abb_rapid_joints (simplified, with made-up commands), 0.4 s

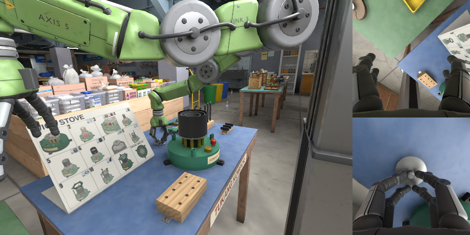R joints -4 25 17 32 154 87 -73, 573 -162 788, 0 0 -100, -62 -78 0, 15, tips 18 -16 147, 18 16 147, -18 9 147, -18 -9 147. L joints 42 -21 90 42 123 144 -147, 385 471 1057, 0 0 -100, 68 -74 0, 126, tips 18 83 141, 18 -82 142, -18 -82 142, -18 83 142. Torso joints 830. Base. Camera 8 566 1186, 51 -82 -28, -85 -52 -4
T_ROB_R: MoveAbsJ [-4.1,25.1,16.7,31.5,154.4,87.2,-73.0], v10, fine, tool0;
T_ROB_R: g_MoveTo 15.4;
T_ROB_R: Set_thumb [18.2,-15.7,147.2];
T_ROB_R: Set_index [18.4,15.7,147.0];
T_ROB_R: Set_middle [-18.4,8.9,146.7];
T_ROB_R: Set_ring [-18.4,-8.6,146.7];
T_ROB_L: MoveAbsJ [42.2,-20.9,90.4,41.6,122.8,144.5,-146.8], v10, fine, tool0;
T_ROB_L: g_MoveTo 126.1;
T_ROB_L: Set_thumb [18.1,82.7,141.4];
T_ROB_L: Set_index [18.4,-82.3,141.7];
T_ROB_L: Set_middle [-18.4,-82.3,141.9];
T_ROB_L: Set_ring [-18.4,82.8,141.6];
Set_torso [829.8];
Set_base [0.0,0.0,0.0];

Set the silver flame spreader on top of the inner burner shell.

T_ROB_R: MoveAbsJ [-4.1,24.9,17.0,31.7,154.3,87.5,-73.1], v10, fine, tool0;
T_ROB_R: g_MoveTo 0.0;
T_ROB_R: Set_thumb [18.2,-1.9,141.8];
T_ROB_R: Set_index [18.4,-2.9,139.7];
T_ROB_R: Set_middle [-18.4,-8.4,138.4];
T_ROB_R: Set_ring [-18.4,8.7,138.5];
T_ROB_L: Set_thumb [18.0,82.7,141.5];
T_ROB_L: Set_index [18.4,-83.1,141.7];
T_ROB_L: Set_middle [-18.4,-82.4,141.9];
T_ROB_L: Set_ring [-18.4,82.9,141.5];
Set_base [0.0,-0.1,0.0];
